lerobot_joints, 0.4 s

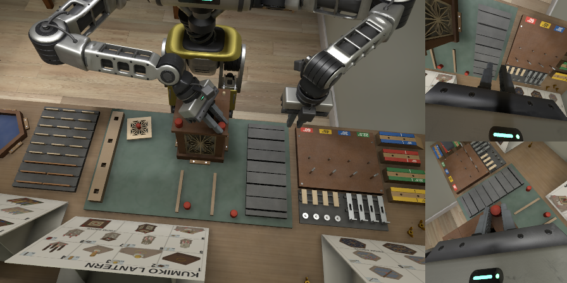R joints 94 25 -95 112 -107 45 27, 419 88 1053, 27 64 -72, 93 -37 1, 22. L joints 120 61 -111 108 -76 90 -136, 410 286 1083, 1 0 -100, 1 100 0, 16. Torso joints 457. Base. Camera 822 78 1746, -45 -1 -89, -8 100 3
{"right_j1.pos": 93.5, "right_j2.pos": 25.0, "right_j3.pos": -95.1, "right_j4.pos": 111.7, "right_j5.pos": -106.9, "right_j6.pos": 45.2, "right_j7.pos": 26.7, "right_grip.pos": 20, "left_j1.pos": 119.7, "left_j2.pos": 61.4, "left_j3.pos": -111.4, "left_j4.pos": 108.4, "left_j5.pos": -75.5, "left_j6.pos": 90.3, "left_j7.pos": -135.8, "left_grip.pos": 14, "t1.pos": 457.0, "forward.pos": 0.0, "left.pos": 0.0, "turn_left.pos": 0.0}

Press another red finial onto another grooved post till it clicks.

{"right_j1.pos": 93.9, "right_j2.pos": 24.5, "right_j3.pos": -94.9, "right_j4.pos": 111.4, "right_j5.pos": -105.7, "right_j6.pos": 46.2, "right_j7.pos": 26.3, "right_grip.pos": 1, "left_j1.pos": 119.9, "left_j2.pos": 61.4, "left_j3.pos": -111.3, "left_j4.pos": 108.5, "left_j5.pos": -75.4, "left_j6.pos": 90.5, "left_j7.pos": -135.8, "left_grip.pos": 14, "t1.pos": 456.4, "forward.pos": -0.2, "left.pos": 0.0, "turn_left.pos": 0.0}
